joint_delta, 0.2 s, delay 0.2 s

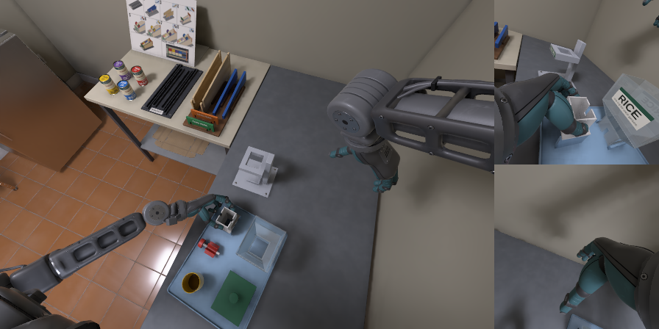R joints 134 12 -136 100 116 -82 162, 511 -133 372, 15 12 -98, -11 -99 -13, 96, tips 15 -12 123, 21 106 124, 4 106 125, -13 107 122. L joints -28 46 -14 116 92 -26 -3, 336 151 92, -10 -81 -57, -99 12 0, 53, tips 15 -12 125, 24 -80 126, 6 -79 126, -10 -40 66. Torso joints 500. Base. Head 22 63. Camera 218 24 804, 42 17 -89, 38 -93 0

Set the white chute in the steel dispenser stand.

L500500500500500500500483t502474496i499510499m500511497r500500497 B500500500 E499500
